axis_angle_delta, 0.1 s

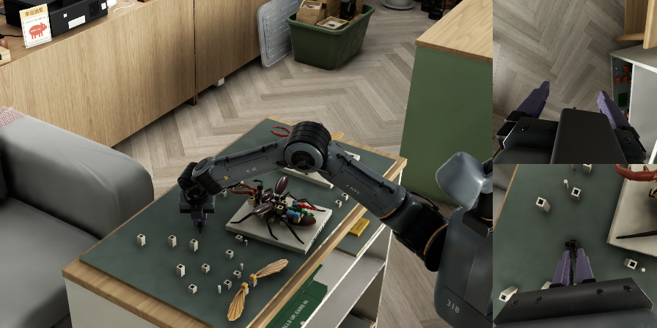R 347 -769 901, -24 -30 -92, -83 56 3, 13. L 461 -37 706, 0 0 -100, 0 -100 0, 94. Base. Camera 1135 634 2110, -47 -70 -54, -84 55 2

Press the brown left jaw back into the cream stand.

right position: -1.3 0.6 2.5; rotation: 0.42 -0.55 -0.72 3.2; gripper: 0.0
left position: 0.0 0.0 0.0
base: 0.0 0.0 0.0
